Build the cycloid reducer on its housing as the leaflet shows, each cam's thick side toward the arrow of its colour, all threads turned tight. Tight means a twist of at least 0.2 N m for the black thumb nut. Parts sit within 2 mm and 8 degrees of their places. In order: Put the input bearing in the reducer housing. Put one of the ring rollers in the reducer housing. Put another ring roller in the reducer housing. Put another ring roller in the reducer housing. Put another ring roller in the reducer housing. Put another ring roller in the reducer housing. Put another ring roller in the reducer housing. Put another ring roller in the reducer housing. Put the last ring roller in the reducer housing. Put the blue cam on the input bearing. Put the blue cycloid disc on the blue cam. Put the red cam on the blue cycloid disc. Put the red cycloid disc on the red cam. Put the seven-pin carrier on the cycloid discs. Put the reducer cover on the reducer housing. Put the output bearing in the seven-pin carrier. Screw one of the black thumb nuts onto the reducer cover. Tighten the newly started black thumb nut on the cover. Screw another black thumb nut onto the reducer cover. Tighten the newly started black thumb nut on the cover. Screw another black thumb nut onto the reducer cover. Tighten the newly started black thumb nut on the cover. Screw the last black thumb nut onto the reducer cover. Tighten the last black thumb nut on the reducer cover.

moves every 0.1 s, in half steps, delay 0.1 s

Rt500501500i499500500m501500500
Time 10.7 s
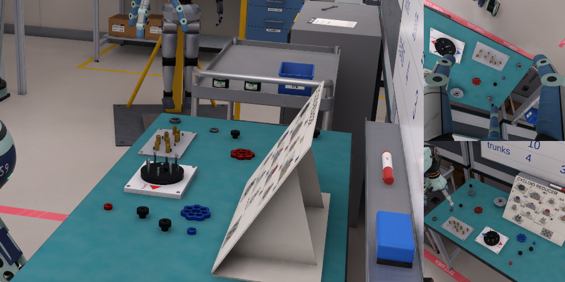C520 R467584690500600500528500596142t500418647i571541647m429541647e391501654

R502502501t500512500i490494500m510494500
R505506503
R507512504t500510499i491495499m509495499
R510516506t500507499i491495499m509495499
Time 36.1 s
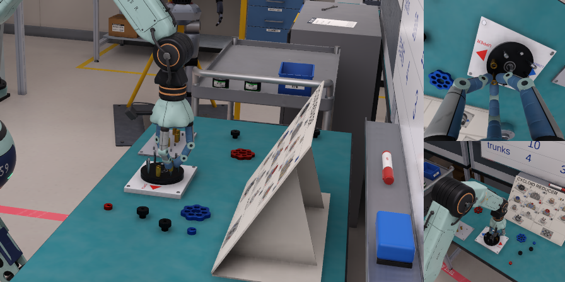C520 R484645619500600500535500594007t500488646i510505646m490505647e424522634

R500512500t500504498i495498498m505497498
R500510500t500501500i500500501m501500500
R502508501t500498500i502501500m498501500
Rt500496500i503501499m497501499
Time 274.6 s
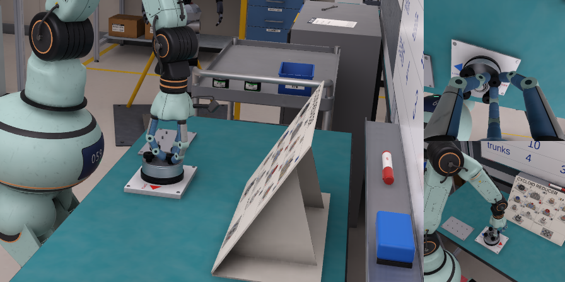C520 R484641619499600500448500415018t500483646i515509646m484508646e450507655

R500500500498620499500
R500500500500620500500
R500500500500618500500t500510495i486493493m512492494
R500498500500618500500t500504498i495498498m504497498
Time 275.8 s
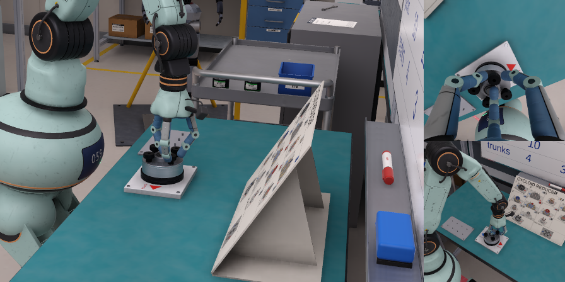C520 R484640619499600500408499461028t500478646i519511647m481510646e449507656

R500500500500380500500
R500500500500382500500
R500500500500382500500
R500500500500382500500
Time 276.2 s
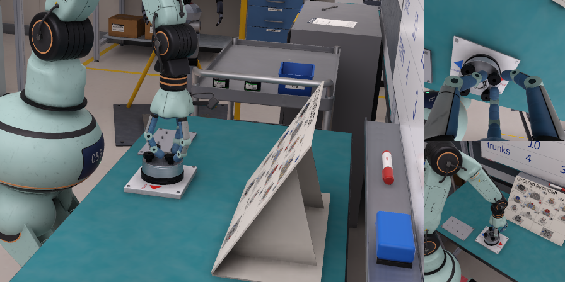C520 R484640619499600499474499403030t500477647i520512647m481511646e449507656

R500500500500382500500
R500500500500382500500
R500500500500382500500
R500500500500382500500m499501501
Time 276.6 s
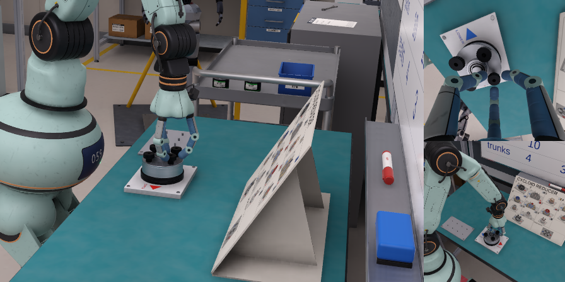C520 R484640619500600499559499420030t500477647i520512647m481511646e449507656

R500500500500382500500
R500500500499382502500
R500500500499380502500
R500500500500382500500
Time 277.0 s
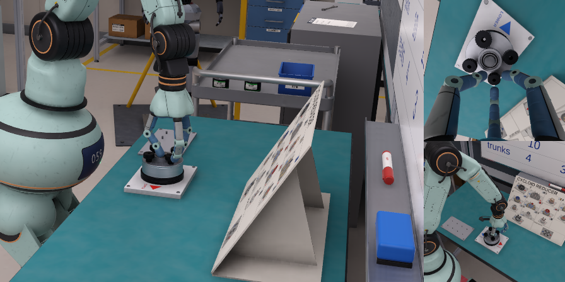C520 R484640619501600500600499496031t500477647i520512647m480512647e449507656

R500500500500382500500
R500500500499380502500
R500500500499380502500
R500500500500380500500
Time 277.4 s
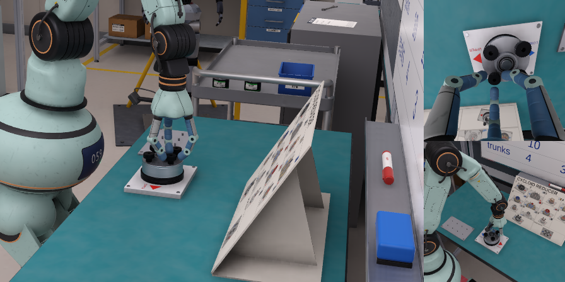C520 R484640619500600500556500583031t500477647i520512647m480512647e449507656

R500500500500382500500
R500504500500382500500
R500506500500392500500t500505500i495497500m505497500
R500506500500432500500
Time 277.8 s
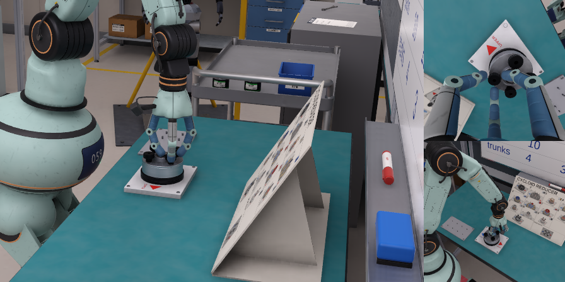C520 R484640619500600501481499598031t500477647i520512647m480512647e449507656

R500504500500474500500t500505500i495497500m505497500
R500502500i495497499m506497499
Rt500503499i496498498m504497498
Rt500508496i490494494m511494494
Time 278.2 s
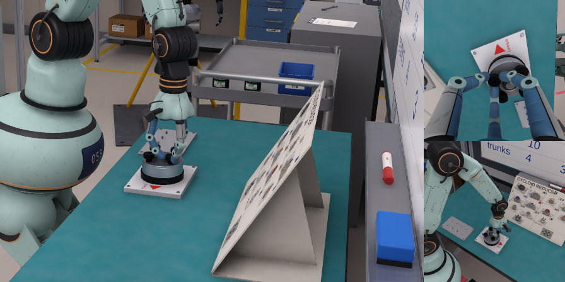C520 R484641619500600501452499588020t500482647i516509647m484509647e450507655

Rt500513493i484490490m517490490
R500502500500508500500t500514493i482489489m518490489
R500500500500550500500i483490490
R500500500500594500500
R500500500500614500500i482491490m517489490
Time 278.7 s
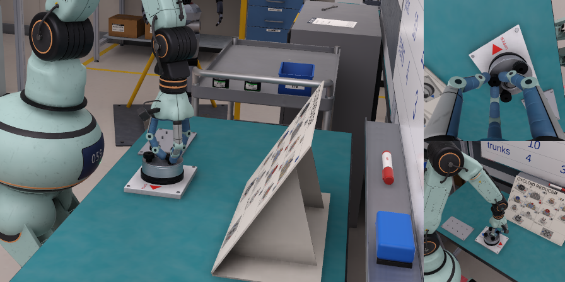C520 R484641619500600501477499597018t500483646i516508646m486509646e450507655

R500500500500618500500m516488490
R500500500500620500500
R500500500500620500500
R500500500500620500500
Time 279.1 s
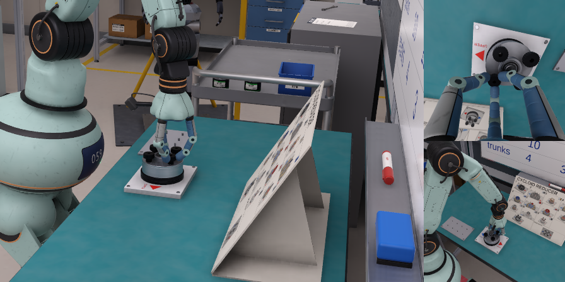C520 R484641619500600500560500580018t500483646i516507646m486509646e450507655

R500500500500620500500i481493491
R500500500500620500500
R500500500500620500500
R500500500500620500500
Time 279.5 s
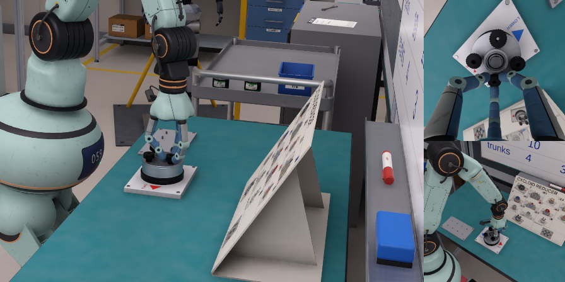C520 R484641619500600500599500490018t500483646i515509646m485509646e450507655

R500500500498618499500
R502500501498618499500
R502500501501618498500
R500500500501618498500
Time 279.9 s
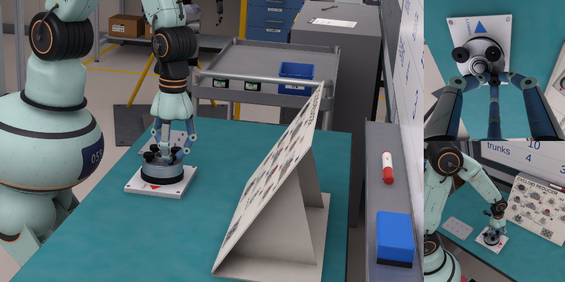C520 R484641619500600499564500423018t500483646i515509647m485509647e450507655

R500500500500620500500
R502500501500620500500
R500500500500618500500
R500500500500618500500
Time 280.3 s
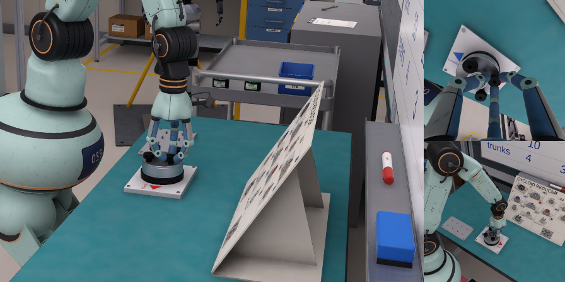C520 R484641619500600500480500402018t500483646i515509647m485509647e450507655

R500500500500620500500
R500500500500620500500
R500500500500618500500
R500500500500620500500i482492490m514486491
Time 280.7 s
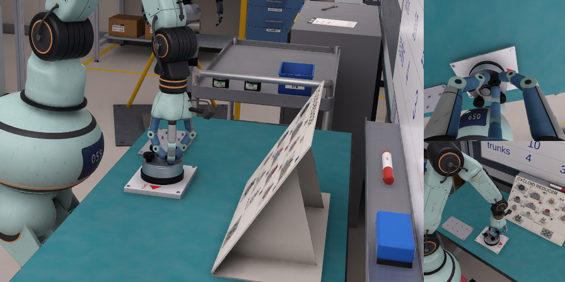C520 R484641619500600500411500455018t500483646i516508647m487511646e450507655

R500500500500618500500t500510495i485494492m511490493
R500500500500620500500t500504499i495498498m504497498
R500498500500604500500t500499500i501501500m500502500
R500494500500518500500t500497500i503502500m498503500
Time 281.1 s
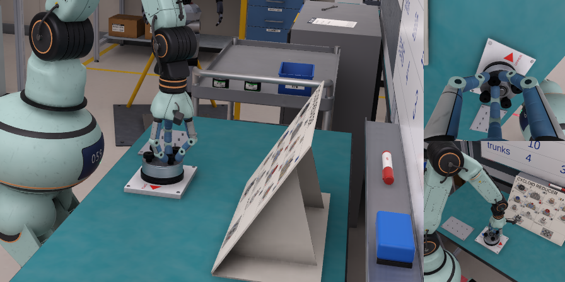C520 R484641619500600501409499541020t500481647i516508647m486510646e450507655

R500492500498430499500t500496500i503502500m497503500
R500494500498390499500
R500498500499382502500t500499500i503502500m498501500
R501500498499382502500i501501500m498499500
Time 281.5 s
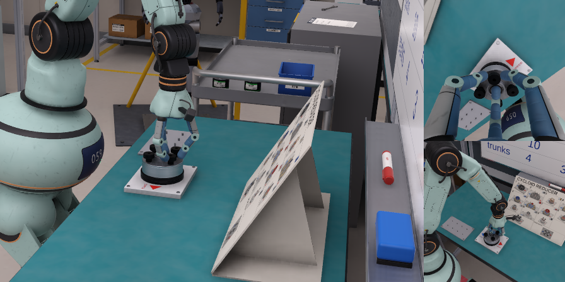C520 R484640619500600500400500493028t500478647i519510647m483513646e449507656

R501500498500382500500t500499500i501501500m498499500
R500500500500380500500m498499500
R500500500500382500500m498499500
R500500500500382500500
